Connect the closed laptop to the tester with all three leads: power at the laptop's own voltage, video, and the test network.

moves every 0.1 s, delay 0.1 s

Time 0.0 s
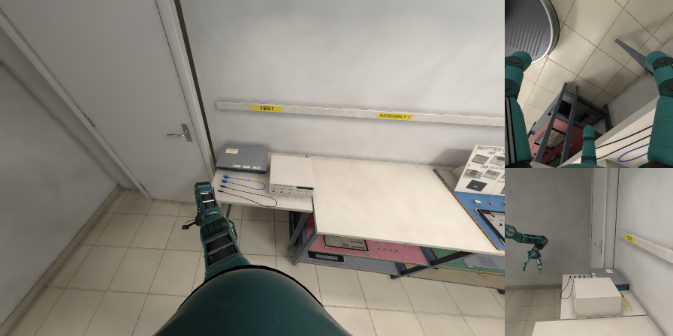C548 R447707334500600500499500600148t500416653i573542653m427542653e474628295 E499547

hold
R501499503500508504500t500506500i495497500m505497500
R503498508499519510500t500512500i490494500m510494500
R506494510498526514500t500511500i490494500m510494500
R508490509497528516500t500509500i491495500m509495500
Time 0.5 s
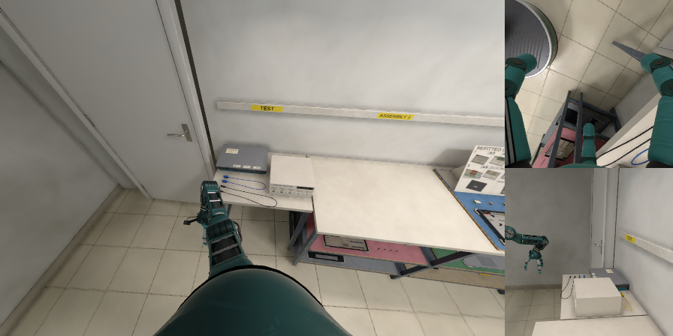C548 R448706336491600500517502599134t500425653i565538653m435538653e478630295 E499547

R511485507497528516500t500506500i491495500m509495500
R514479504496528517500t500505500i491495500m509495500
R516474500496528517500t500505500i491495500m509495500
R518470497497528517500t500507500i491495500m509495500
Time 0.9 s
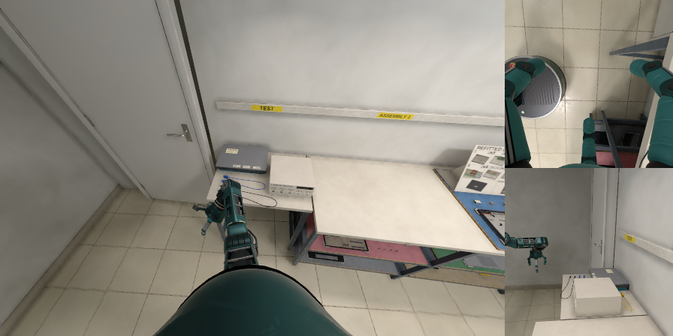C548 R453697339465593505558518580110t500434653i554531653m446531653e493640285 E499547

R518469495497527517500t500508500i491495500m509495500
R517469494497527517500t500508500i490494500m510494500
R516470494498528517500t500508500i490494500m510494500
R514471495498528516500t500508500i490494500m510494500
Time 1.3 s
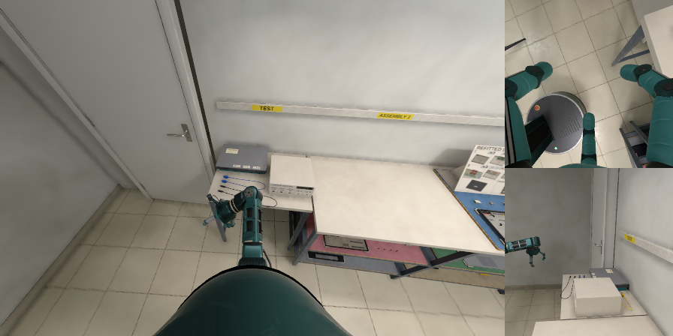C548 R460683337447583520578538550087t500443653i543525653m457525653e500648269 E499547

R513473496498528516500t500508500i490494500m510494500
R513473497498528516500t500508500i489494500m511494500
R514474497497528516500t500511500i489494500m511494500
R515474496498526516500t500512500i489493500m511493500
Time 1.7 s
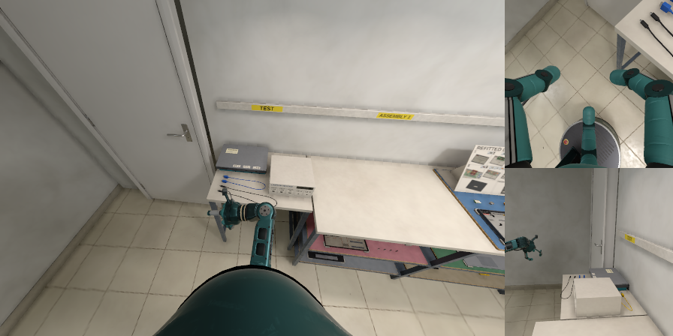C548 R465672336442572538581555519065t500452653i532519653m468518653e502651256 E499547

R513478496499521513500t500513500i489493500m511493500
R509484497499515509500t500513499i493496499m507496499
R504491499499509505500t500513499i494497499m506497499
Rt500513500i496498500m504498500
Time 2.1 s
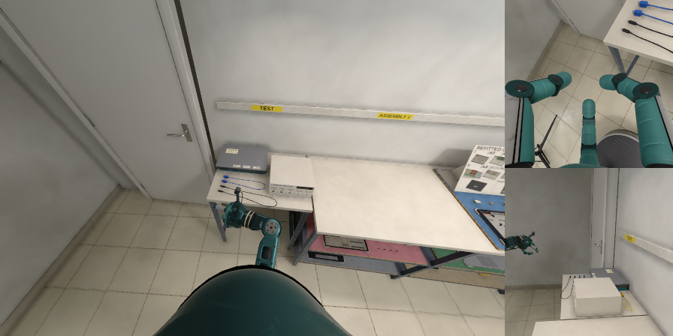C548 R470663335443563553572569495035t500470652i520512652m480512652e499653242 E499547

Rt500503499i494497498m506497498
Rt500512494i480489490m520489490
Rt500503500i499500500m501500500
Rt500509497i492496496m508496496 B500500505
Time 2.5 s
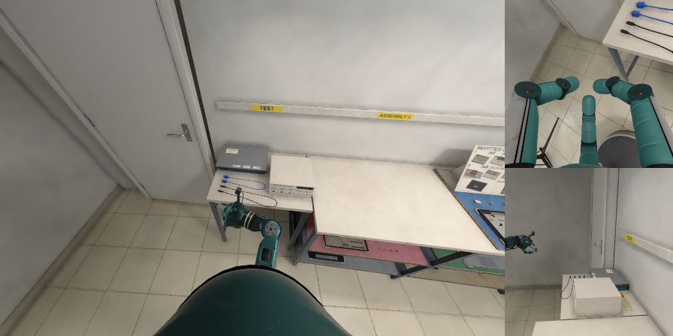C548 R470663335443563553572569494011t500480649i509505648m491505648e499653241 E499547

Rt500514494i487492491m513492491 B500500516
R500500500t500498502i507504503m493504503 B500500526
B500500523
R500500500 B502500511
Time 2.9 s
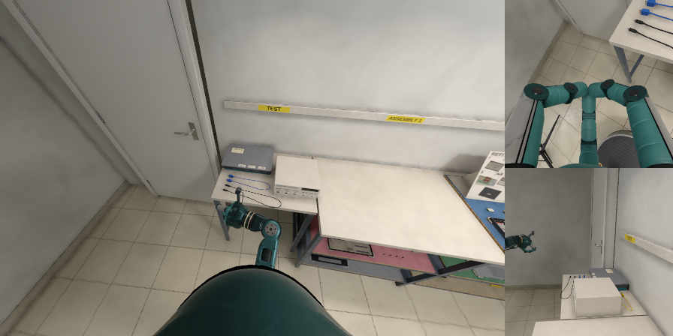C548 R470663335443563553572569495007t500486649i509505649m491505649e499653241 E499547

B508500501
B519500498
B531500499
B542500500
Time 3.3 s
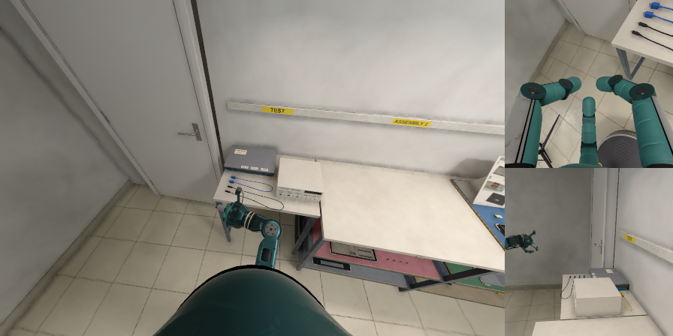C547 R470662336443563553572569495024t500480652i517510652m483510652e499653242 E499547

B550500500
B557500500
B562500500
B566500500
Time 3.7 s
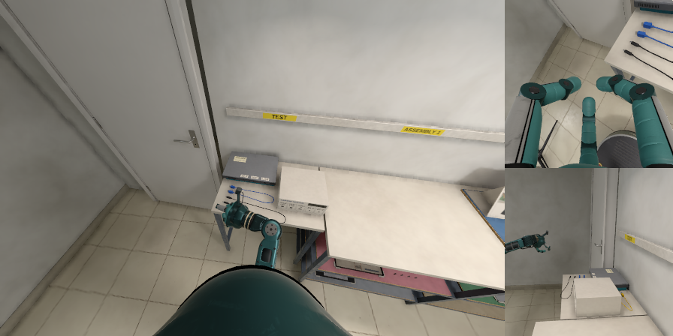C548 R470663335443563553572569495024t500480652i517510652m483510652e499653241 E499547

B566500500
B565500500
B562500500
B557500500
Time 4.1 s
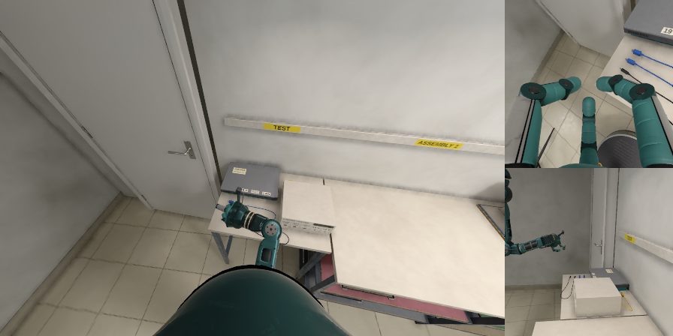C548 R470663335443563553572569494024t500480652i517510652m483510652e499653237 E499547

B550500500
B541500500
B531500500
B520500500
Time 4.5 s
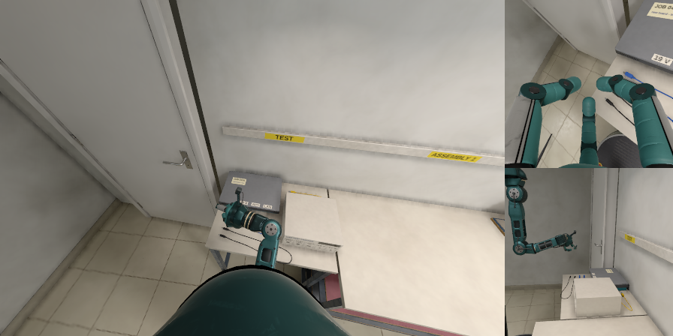C548 R470663335443563553572569494024t500480652i517510652m483510652e499653238 E499547

B509500500
hold
hold
hold
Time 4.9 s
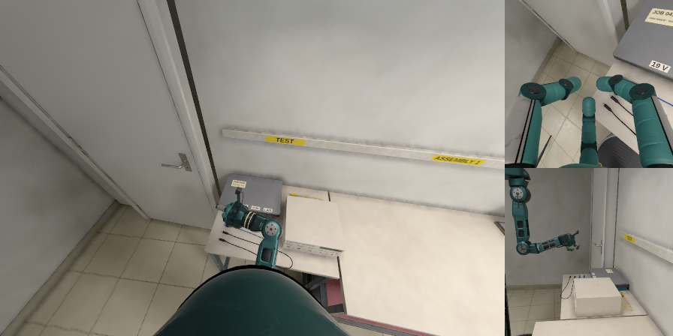C548 R470663335443563553572569494024t500480652i517510652m483510652e499653241 E499547

hold
hold
hold
hold
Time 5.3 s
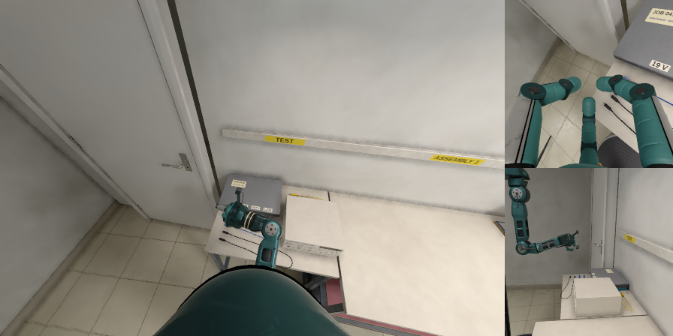C548 R470663335443563553572569494024t500480652i517510652m483510652e499653240 E499547

hold
E499501
E485507
E461518
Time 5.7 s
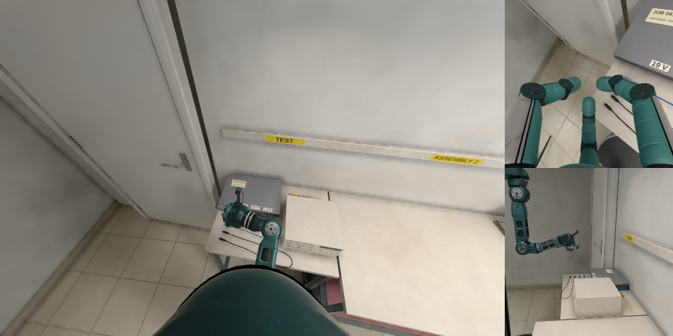C548 R470663335443563553572569495024t500480652i517510652m483510652e499653241 E499548

E439528
E436529
E454521
hold
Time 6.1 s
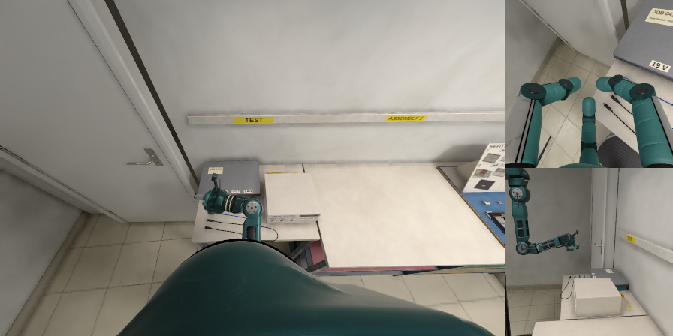C554 R444660326432563537571569513024t500480652i517510652m483510652e496650242 E485554

hold
hold
hold
hold
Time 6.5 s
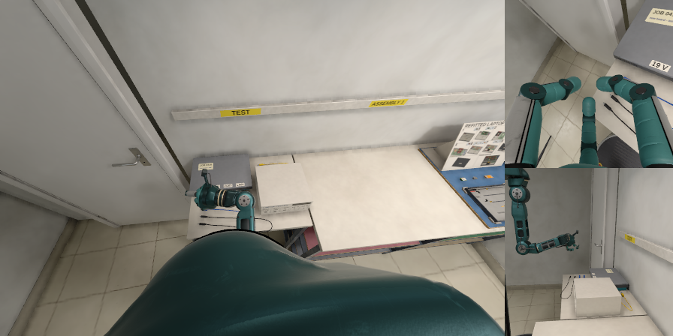C555 R441660324431563535571569515024t500480652i517510652m483510652e496650242 E483555

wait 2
R500502500
R500507500e500507500
R500512500e500513500
R500516500e500518500
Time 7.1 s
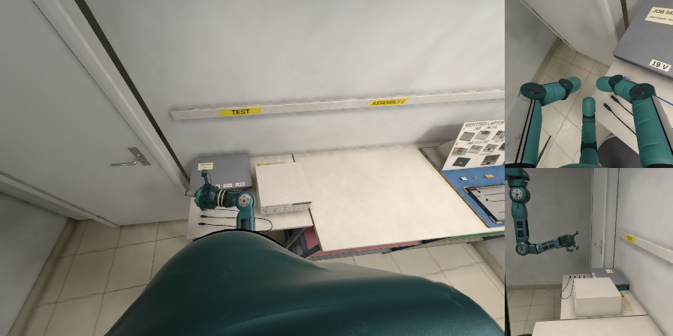C555 R441660324431563535571569515024t500480652i517510652m483510652e496650242 E483555

R500520500e500520500
R500525500e500521499
R500525500e500521499
R500524500e500521500
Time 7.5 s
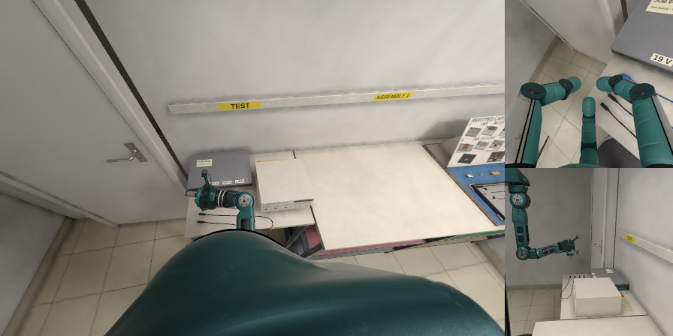C555 R441662324431563535570569515024t500480652i517510652m483510652e496650242 E483555

R500521500e500521500
R500520500e500521500
R500521500e500521500
R500522500e500521500
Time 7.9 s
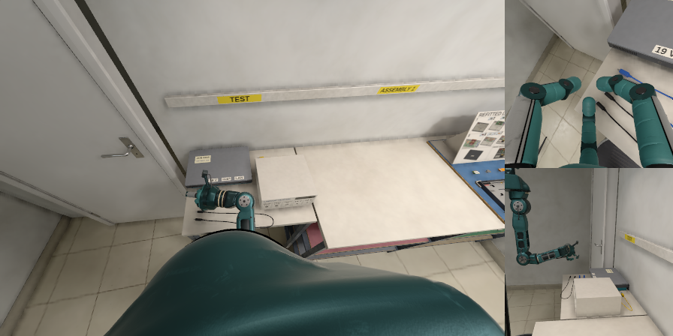C555 R441662324431563535570569515024t500480652i517510652m483510652e496649242 E483555

R500520500e500521500
R500520500e500521500
R500520500e500521500
R500521500e500521500
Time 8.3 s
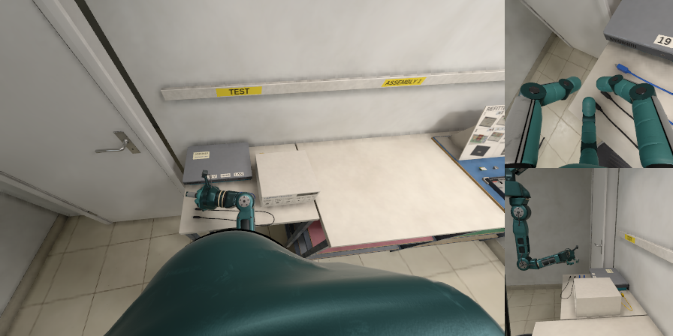C555 R441662324431563535570569515024t500480652i517510652m483510652e496649242 E483555

R500520500e500521500
R500520500e500521500
R500521500e500521500
R500521500e500521500
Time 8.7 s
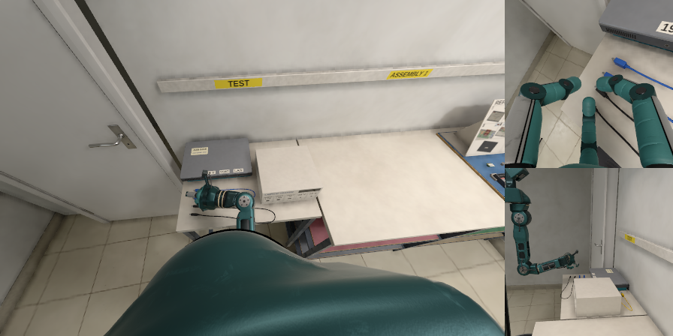C555 R441662324431563535571569515024t500480652i517510652m483510652e496650242 E483555

R500520500e500521500
R500521500e500521500
R500521500e500521500
R500520500e500521500
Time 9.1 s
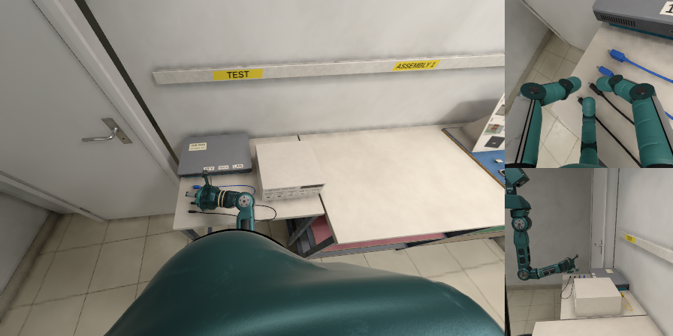C555 R441662324431563535571569515024t500480652i517510652m483510652e496649242 E483555

R500520500e500521500
R500521500e500521500
R500519500e500521501
R500514500e500521502
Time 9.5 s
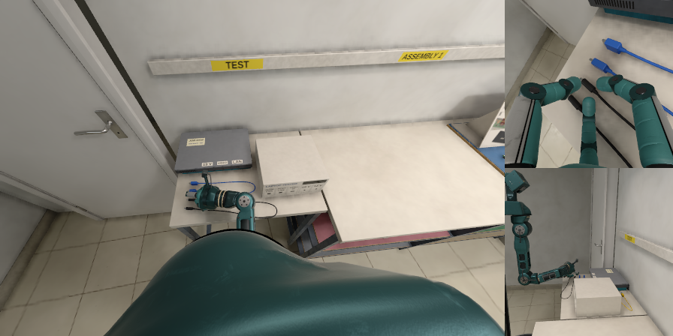C555 R441661324431563535570569515024t500480652i517510652m483510652e496650242 E483555

R500509500e500514501
hold
R500501500
hold
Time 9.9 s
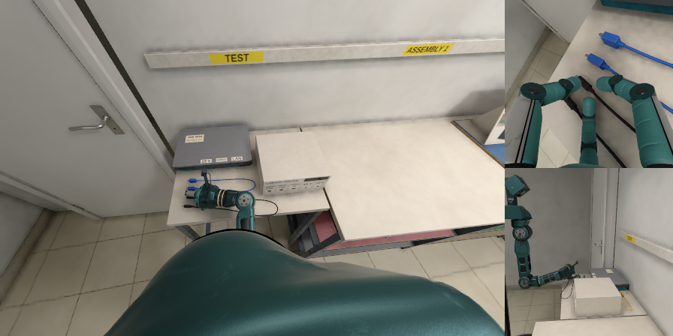C555 R441660324431563535570569515024t500480652i517510652m483510652e496650242 E483555

hold
R493496509500493500500
R486491517500486500500
R486492519500485500500
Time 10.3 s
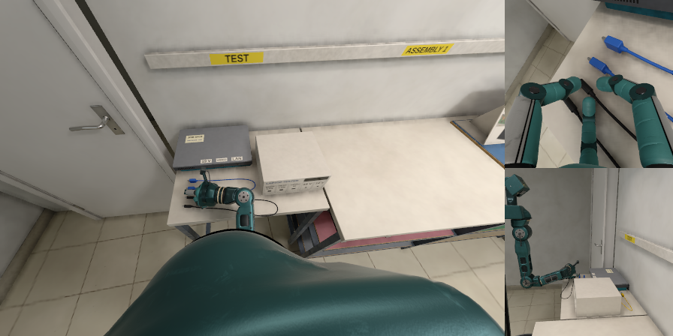C555 R439659327428563530569569520024t500480652i517510652m483510652e495650246 E483555

R490497514500489500500
R494501507500494500500
R498505501500497500500
R500505500
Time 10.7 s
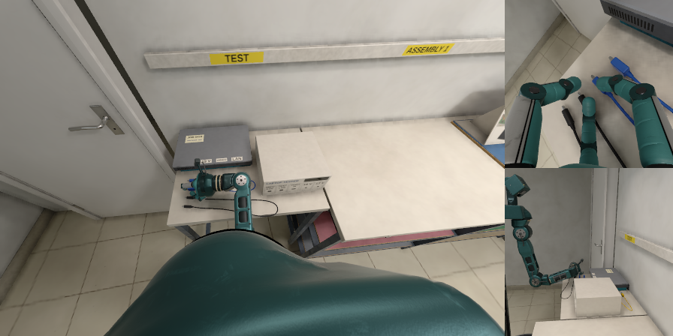C555 R435658331425563519566569530024t500480652i517510652m483510652e494648260 E483555

R500504500
R500505500
R500506500
R500504500
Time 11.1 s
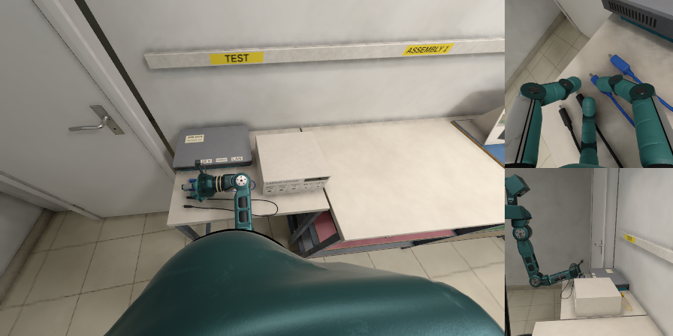C555 R435660331425563519565569530024t500480652i517510652m483510652e494648260 E483555

hold
hold
R500503502
R499503505
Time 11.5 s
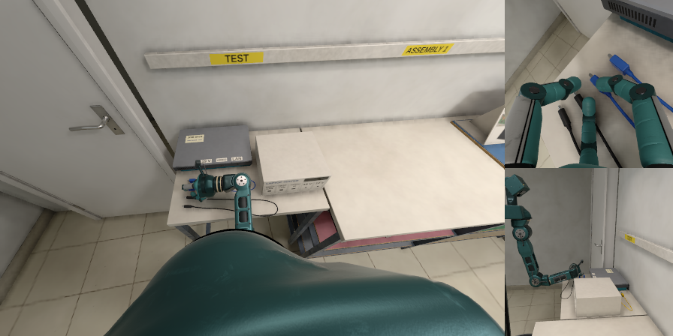C555 R435660331424563520565569530023t500480652i517510652m483510652e494648260 E483555

R499503506i502501501
R499504506499500500500i503502502
R499505506495500500500
R500506506491500499500
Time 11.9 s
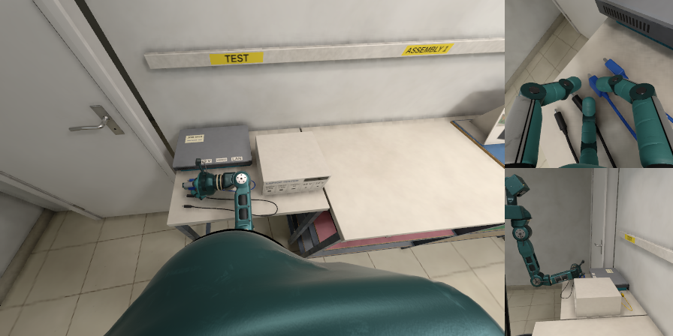C555 R435661334424563518565570528025t500480652i519511653m483510652e494647263 E483555

R500505505486500499500m499501501
R499504504481500498500
R499503504480500499500i499499500
R500503504483500499500
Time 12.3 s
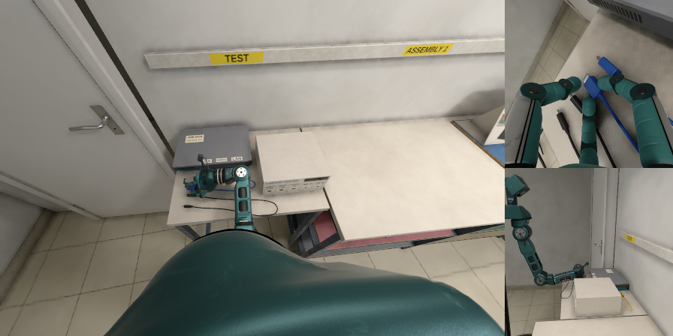C555 R435663335425567502566574511025t500480652i519511653m482510653e494645271 E483555

R500503503490501499500i499499499
R500503501t500503500i496498499m503498499
Rt500505500i495497499m505497499
Rt500505500i499500500m501499500
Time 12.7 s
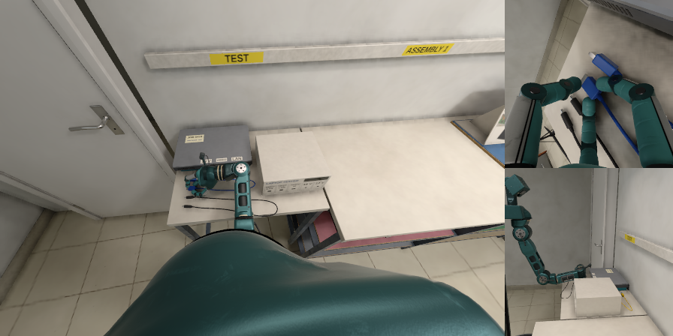C555 R435663336426567496567574503022t500481652i517510653m483510653e493644273 E483555

Rt500505500
Rt500505500
Rt500503498i494496497m506496497
Rt500510494i483490491m517490491
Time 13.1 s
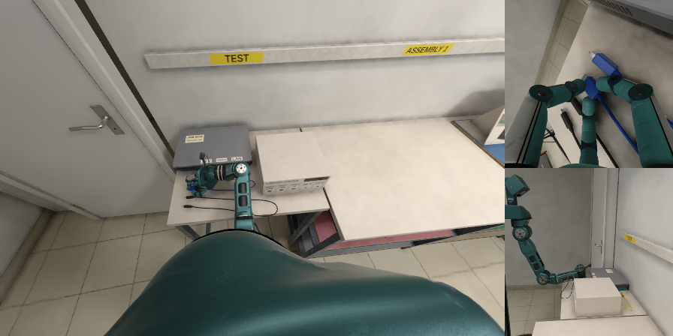C555 R435663336426567496567574504018t500487652i517510653m483510653e493644273 E483555

Rt500518489i472484482m528484482
Rt500521486i467481475m533481475
Rt500514491
Rt500505497
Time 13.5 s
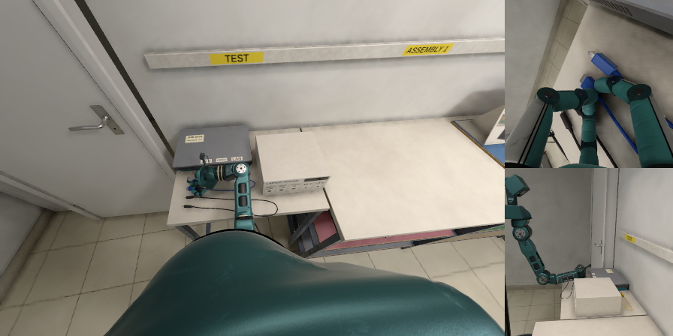C555 R435664336426567496567574504010t500505641i515509652m485509652e493644273 E483555

hold
hold
Rt500505497i467481475m533481475
Rt500506498i467481477m533481477
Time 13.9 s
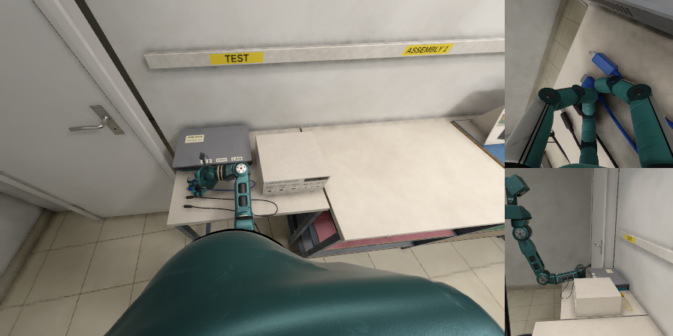C555 R435663336426567496567574504009t500503643i515509652m485509652e493644273 E483555

Rt500503501i472484483m528484483
Rt500499503i477487488m523487488
R499502500t500496504i479488489m520488489
Rt500495504i481489490m519489490
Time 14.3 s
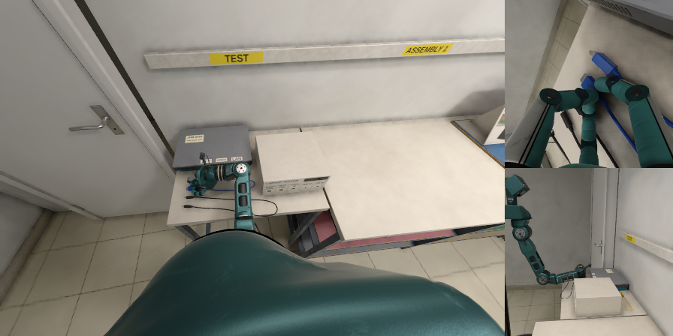C555 R435663336426567497567574504009t500504645i515509654m485509654e493644273 E483555

Rt500495504i482490491m518490491
Rt500498503i483490493m517490493
Rt500499502i485491494m515491494
R499501500t500492503i493496498m507496498
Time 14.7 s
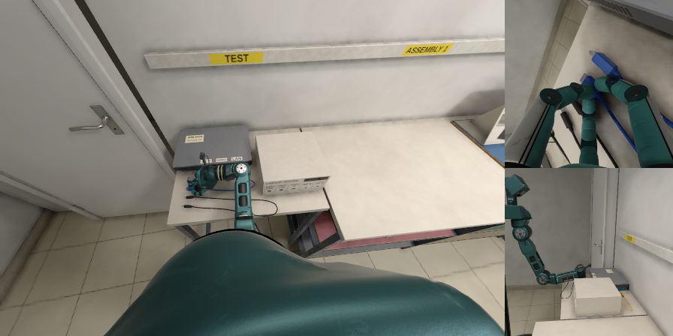C555 R435663336426567497567574504008t500499649i515509655m485509655e493644273 E483555

R499500500t500491503i492496497m508496497
R499500500t500491503i491495496m509495496
R499500500i490494495m510494495
Ri488493494m512493494
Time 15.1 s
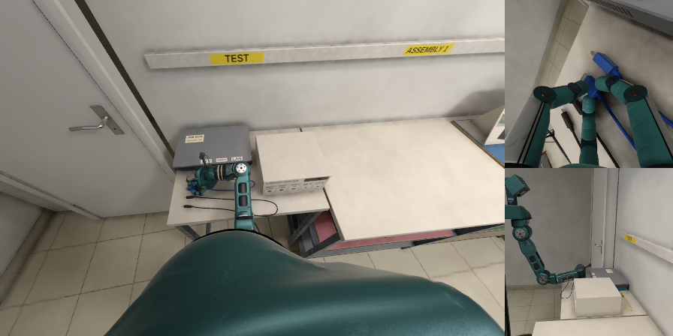C555 R435663336426567496567574504015t500489652i516509655m484509655e494644273 E483555

R500500500i487493494m513493494
Ri486492493m514492493
Ri485491492m515491492
R500498500i484491492m516491492
R500494500i483490491m517490491
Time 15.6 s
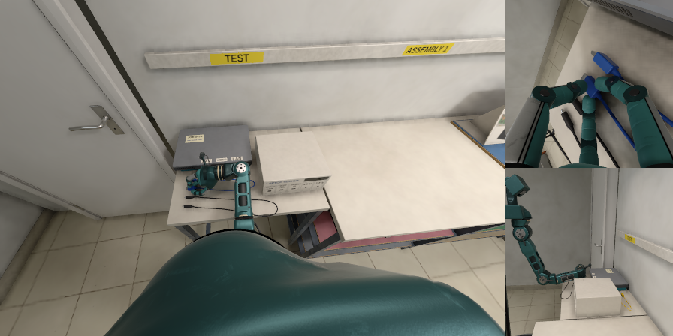C555 R435663336426567496567574504015t500489653i516509655m484509655e494644273 E483555

R500491500i482490490m518490490
R500489500i481489489m519489489
R500489500i480489489m520488489
R500489500i479488488m521488488
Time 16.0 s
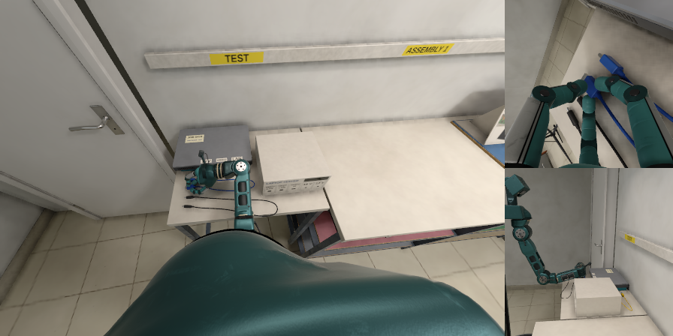C555 R435658336426567496567574504015t500489653i515509655m485509655e493644273 E483555

R500490500i478487487m522487487
R499493500i477487486m523487486
R499496500m524486486
R500498500i476486485m525486485
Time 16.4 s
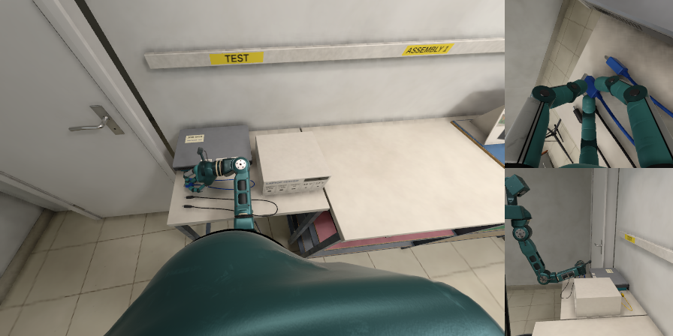C555 R435655336426567496567574504014t500489653i515509655m485509655e493643274 E483555

Ri475485484m526485484
Ri474485483m526485483
Ri473484482m527484482
R508498498499502500500m528484482
R529494492499509497500i471484481m529483481
